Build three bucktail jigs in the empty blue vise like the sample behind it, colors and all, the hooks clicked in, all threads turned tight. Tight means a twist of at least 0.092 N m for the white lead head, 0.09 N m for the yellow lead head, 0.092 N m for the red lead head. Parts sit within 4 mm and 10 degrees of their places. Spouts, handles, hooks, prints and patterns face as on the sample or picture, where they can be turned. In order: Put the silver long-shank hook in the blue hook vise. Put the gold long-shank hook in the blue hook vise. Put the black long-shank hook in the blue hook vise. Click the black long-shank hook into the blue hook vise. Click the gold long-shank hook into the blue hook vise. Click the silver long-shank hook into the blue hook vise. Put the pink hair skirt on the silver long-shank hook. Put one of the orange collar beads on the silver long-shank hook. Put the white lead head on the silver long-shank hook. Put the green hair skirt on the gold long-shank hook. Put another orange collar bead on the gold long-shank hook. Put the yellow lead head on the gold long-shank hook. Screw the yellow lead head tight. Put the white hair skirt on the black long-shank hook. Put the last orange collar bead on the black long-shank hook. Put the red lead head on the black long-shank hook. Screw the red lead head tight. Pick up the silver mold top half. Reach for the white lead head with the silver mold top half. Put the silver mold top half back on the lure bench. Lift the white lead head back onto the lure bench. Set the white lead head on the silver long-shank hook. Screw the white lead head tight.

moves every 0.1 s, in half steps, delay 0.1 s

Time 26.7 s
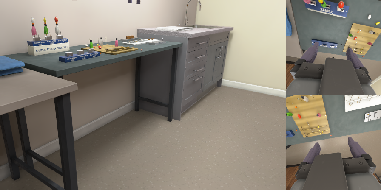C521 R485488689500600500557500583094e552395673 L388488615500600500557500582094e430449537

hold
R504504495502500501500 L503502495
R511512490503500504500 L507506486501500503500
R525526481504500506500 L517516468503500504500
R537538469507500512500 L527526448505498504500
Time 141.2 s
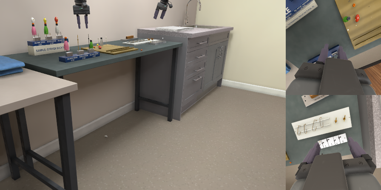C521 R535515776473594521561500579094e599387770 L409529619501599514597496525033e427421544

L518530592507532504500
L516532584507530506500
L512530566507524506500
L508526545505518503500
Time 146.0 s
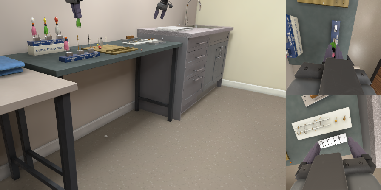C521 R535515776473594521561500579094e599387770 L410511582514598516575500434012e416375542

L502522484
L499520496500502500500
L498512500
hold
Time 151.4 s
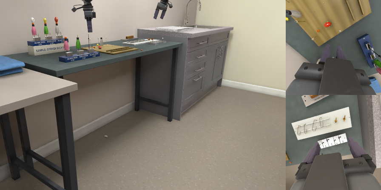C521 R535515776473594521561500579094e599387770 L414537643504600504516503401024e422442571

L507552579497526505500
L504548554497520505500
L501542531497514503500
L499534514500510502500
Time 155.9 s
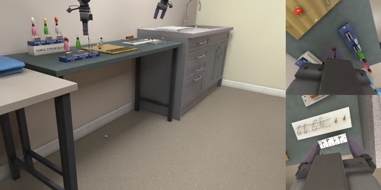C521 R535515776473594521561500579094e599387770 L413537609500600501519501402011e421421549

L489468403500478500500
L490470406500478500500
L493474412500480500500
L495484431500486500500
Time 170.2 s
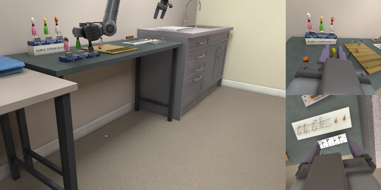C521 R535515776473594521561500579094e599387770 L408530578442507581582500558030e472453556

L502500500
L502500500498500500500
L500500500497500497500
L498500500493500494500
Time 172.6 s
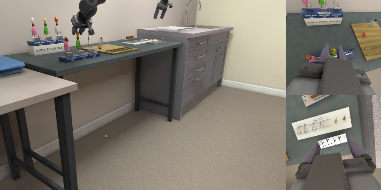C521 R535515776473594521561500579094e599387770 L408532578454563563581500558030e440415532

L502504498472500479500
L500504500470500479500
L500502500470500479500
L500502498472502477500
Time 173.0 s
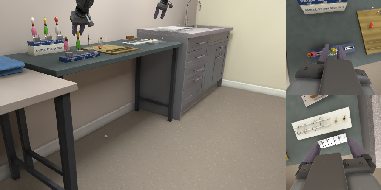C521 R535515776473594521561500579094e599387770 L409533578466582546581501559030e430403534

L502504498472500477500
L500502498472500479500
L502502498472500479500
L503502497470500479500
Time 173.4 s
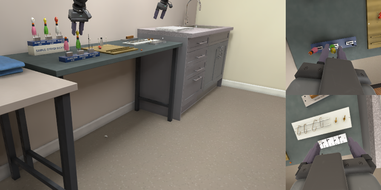C521 R535515776473594521561500579094e599387770 L409534578480594528581500558030e424396536

L503502497470500479500
L502502498474500480500
L503500497477500483500
L503500497482500488500
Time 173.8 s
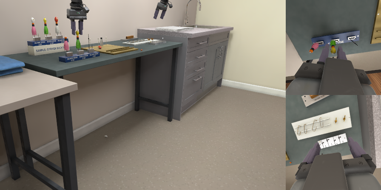C521 R535515776473594521561500579094e599387770 L409534577494600507581500558030e422397538

L502500498490500492500
L500500498495500495500
hold
hold
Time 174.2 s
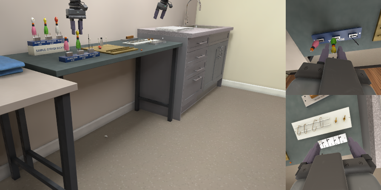C521 R535515776473594521561500579094e599387770 L409534577500600500581500558030e422400538

hold
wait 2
L500500500500494500500
L500500500500458500500
L500500500500418500500
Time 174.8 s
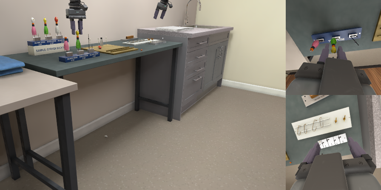C521 R535515776473594521561500579094e599387770 L410534577500600500580500560030e422400538

L500500498500400500500
L500500500500396500500
L500500500500396500500
L500500500500396500500
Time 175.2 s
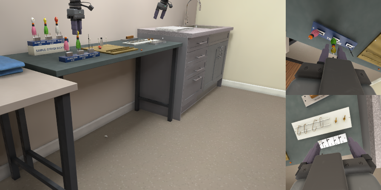C521 R535515776473594521561500579094e599387770 L410534576500600500524500597030e423400538

L500500500500398500500
L500500500500404500500
L500500500500440500500
L500500498500480500500
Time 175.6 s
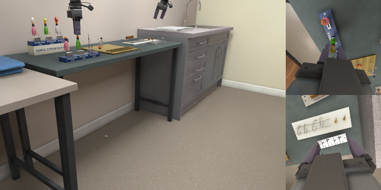C521 R535515776473594521561500579094e599387770 L410534577500600500450500586030e423401538

hold
L500500500500500500470
hold
hold
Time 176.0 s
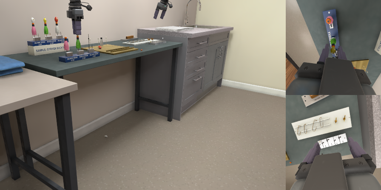C521 R535515776473594521561500579094e599387770 L410534576500600500442500581030e423401538

hold
hold
hold
L500500500500508500500
L500500500500546500500
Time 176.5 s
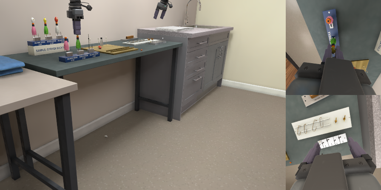C521 R535515776473594521561500579094e599387770 L410534576500600500442500581016e423401538

L500500500500588500500
L500500500500606500500
L500500500500610500500
L500500500500610500500
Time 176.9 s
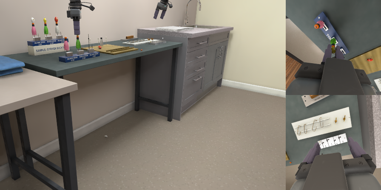C521 R535515776473594521561500579094e599387770 L410534577500600500493500600016e423400538

L500500500500610500500
L498500500500610500500
L498500498500610500500
L498500498500610502500
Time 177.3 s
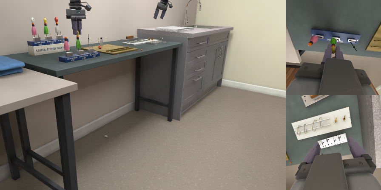C521 R535515776473594521561500579094e599387770 L410534577500600500570500572016e423400538

L498500498500610502500
L498500498500610500500
L498498498500610500500
L498498498500610502500
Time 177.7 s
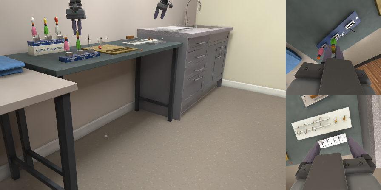C521 R535515776473594521561500579094e599387770 L410534577500600501600500496016e422400538

L497498497500610502500
L497498497500610500500
L497498497500610500500
L496498499500610502500
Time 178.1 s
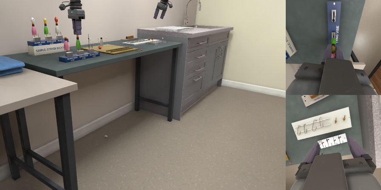C521 R536515776473594521561500579094e599387770 L410534577501600501564500423016e422399539

L496498499500610502500
L496498499500610500500
L496498499500610500500
L496498499500610500500
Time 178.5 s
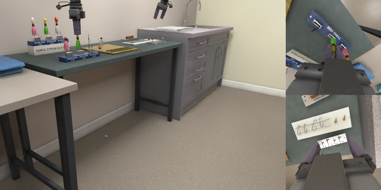C521 R536515776473594521561500579094e599387770 L410534577501600500486500401016e421400539

L496498499500610500500
L496498501502610500500
L496498501502610500500
L496498501500610500500
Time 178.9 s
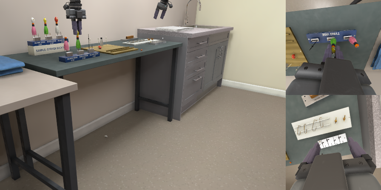C521 R536515776473594521561500579094e599387770 L410534576501600500417501444016e421399539

L498498502500610500500
L498498502502610500500
L498498502500604500500
L498498502500564500500
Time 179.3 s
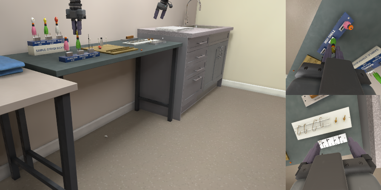C521 R535515776473594521561500579094e599387770 L410534576500600500403500524016e421399539

L498498500500522500500
hold
hold
L500498500500500500511
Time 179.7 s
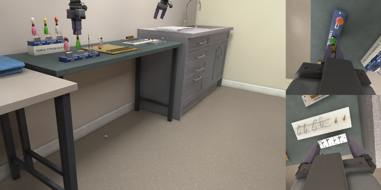C521 R536515776473594521561500579094e599387770 L410534576500600499414500551016e421399539

hold
hold
hold
hold
L500500500
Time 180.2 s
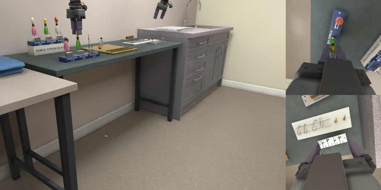C521 R535515776473594521561500579094e599387770 L410534576500600499414500551027e421399539

L500500500500474500500
L500500500500430500500
L502500500500402500500
L500500500500392500500
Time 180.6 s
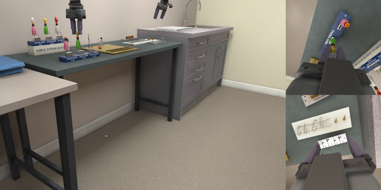C521 R535515776473594521561500579094e599387770 L410534576500600499402500519027e421399539

L500500500500390500500
L500500500500390500500
L500500500500390500500
L500500500500390500500
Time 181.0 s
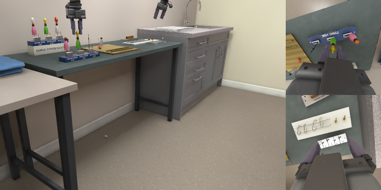C521 R535515776473594521561500579094e599387770 L410534577501600500420501440027e421399539

L500500500500390500500
L500500500500390500500
L500500502500392500500
L500500500500392500500
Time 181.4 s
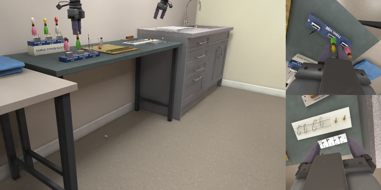C521 R535515776473594521561500579094e599387770 L410534577501600501491501400027e421399539

L500500500500390500500
L498500500500390500500
L500500500500390500500
L500500500498390500500
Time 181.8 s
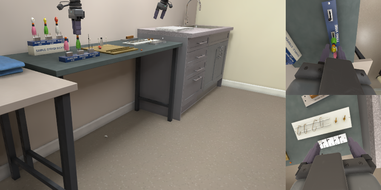C521 R535515776473594521561500579094e599387770 L410534576500600501568501426027e422399539

L500500500500390500500
L500500500500390500500
L500500500500390500500
L500500502500390500500
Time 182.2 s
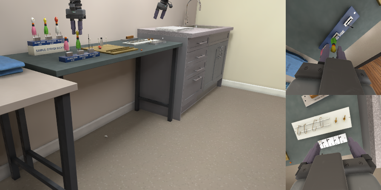C521 R535515776473594521561500579094e599387770 L409534576500600500600500501027e422399538

L502500500500392500500
L500500500500392500500
L500500500500390500500
L500500500500390500500
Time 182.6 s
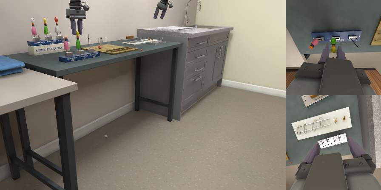C521 R535515776473594521561500579094e599387770 L409534577499600500567501574027e423400538

L500500500500390500500
L500500500500390500500
L500500498500390500500
L500500498500390500500
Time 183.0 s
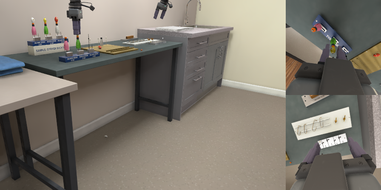C521 R535515776473594521561500579094e599387770 L410534577500600499489501599027e423401538

L500500500500416500500
L500500500500460500500
hold
hold
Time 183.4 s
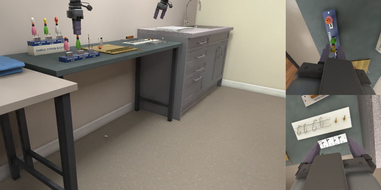C521 R535515776473594521561500579094e599387770 L410534576500600499443501582027e424401538

L500500500500500500473
hold
hold
hold
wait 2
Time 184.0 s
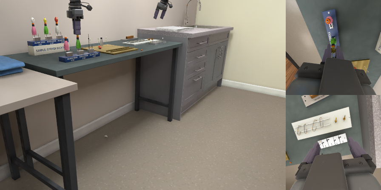C521 R535515776473594521561500579094e599387770 L410534576500600499443501582016e424401537

L500500500500526500500
L500500500500570500500
L500500500500600500500
L500500500500608500500
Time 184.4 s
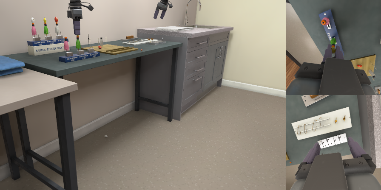C521 R535515776473594521561500579094e599387770 L410534576500600499466500594015e423401538

L500500500500610500500
L500500500500610500500
L500500498500610500500
L500500498498610500500
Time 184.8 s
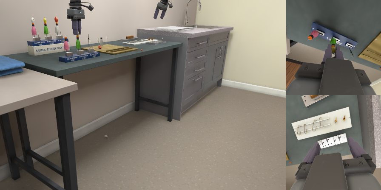C521 R535515776473594521561500579094e599387770 L410534577499600500546500589015e423400538

L500500498498610500500
L498500498500610500500
L498500498500610500500
L498500498498610502500
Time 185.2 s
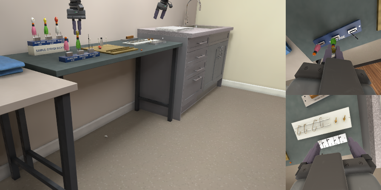C521 R535515776473594521561500579094e599387770 L410534577500600501597500525015e422400538

L498500498500610502500
L497500497500610500500
L497500497498610500500
L497498497500610502500
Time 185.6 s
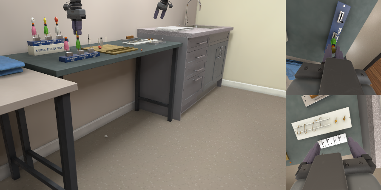C521 R536515776473594521561500579094e599387770 L410534577500600501583500445015e422400538

L497498497500610502500
L494498499500610502500
L494498499500610500500
L494498499500610500500
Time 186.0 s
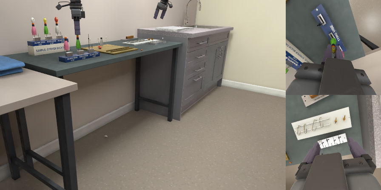C521 R536515776473594521561500579094e599387770 L410534577501600501515501401015e422399539

L496498499500610502500
L496498499500610502500
L496498501500610500500
L496498501500610500500
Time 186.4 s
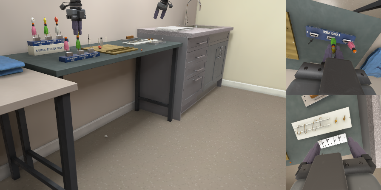C521 R536515776473594521561500579094e599387770 L410534576501600500437500423015e421399539

L496498501502610500500
L496498501502610500500
L498498502500610500500
L498498502500610500500
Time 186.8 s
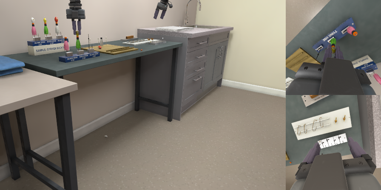C521 R536515776473594521561500579094e599387770 L410534576501600500400501495015e421399539

L498498502500586500500
L498498502500540500500
hold
hold
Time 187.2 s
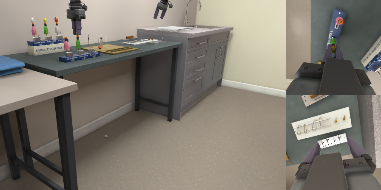C521 R536515776473594521561500579094e599387770 L410534576500600499415501552015e421399539

L500498502500500500512
hold
hold
hold
hold
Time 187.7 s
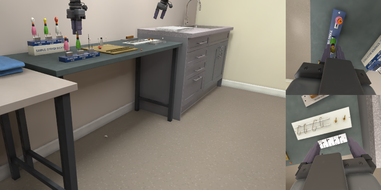C521 R535515776473594521561500579094e599387770 L409534577500600499415500552027e421399539

hold
L500500498500492500500
L500500498500454500500
L500500500500412500500
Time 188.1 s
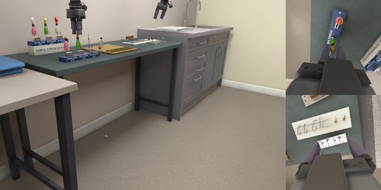C521 R535515776473594521561500579094e599387770 L410534577500600499411500546027e421399539

L500500500500394500500
L500500500500390500500
L500500498500390500500
L500500500500390500500
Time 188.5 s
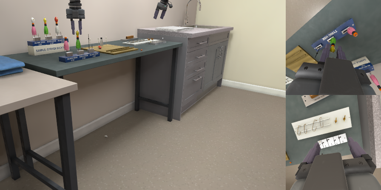C521 R535515776473594521561500579094e599387770 L410534577501600500405501469027e421399539

L500500500500390500500
L502500500500390500500
L500500500500390500500
L498500500500390500500
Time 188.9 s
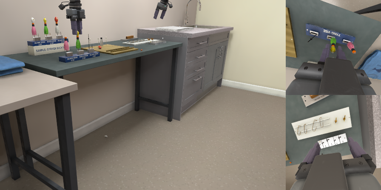C521 R535515776473594521561500579094e599387770 L410534577501600500460501409027e421399539

L500500500500390500500
L500500500500390500500
L500500502500390500500
L500500500498390500500
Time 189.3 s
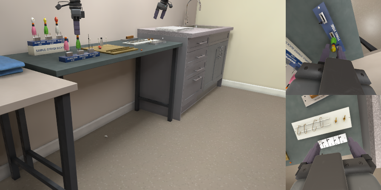C521 R535515776473594521561500579094e599387770 L409534577500600501541501409027e422399539

L500500500500390500500
L500500500500390500500
L500500500500390500500
L500500502500390500500
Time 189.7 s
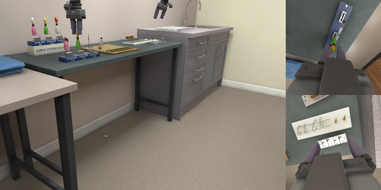C521 R535515776473594521561500579094e599387770 L410534576500600501595500469027e422399538

L500500500500390500500
L500500498500390500500
L500500500500390500500
L502500500500392500500
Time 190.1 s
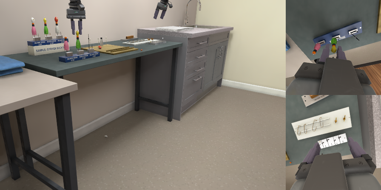C521 R535515776473594521561500579094e599387770 L409534576499600500586501550027e422400538

L502500500500390500500
L500500500500390500500
L498500500500390500500
L500500500500390500500
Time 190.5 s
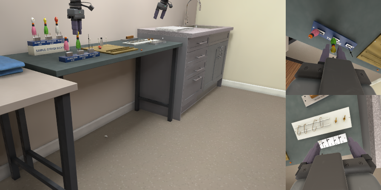C521 R535515776473594521561500579094e599387770 L410534577499600499521501598027e423400538

L500500500500390500500
L500500500500398500500
L500500498500436500500
hold
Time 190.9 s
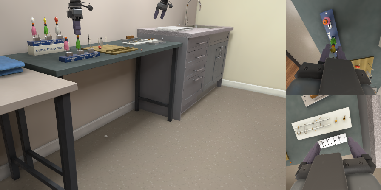C521 R535515776473594521561500579094e599387770 L410534576500600499447501585027e424401538

hold
L500500500500500500473
hold
hold
hold
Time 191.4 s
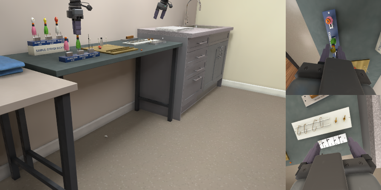C521 R535515776473594521561500579094e599387770 L410534576500600499443501582020e424401537

hold
hold
L500500500500508500500
L500500500500548500500
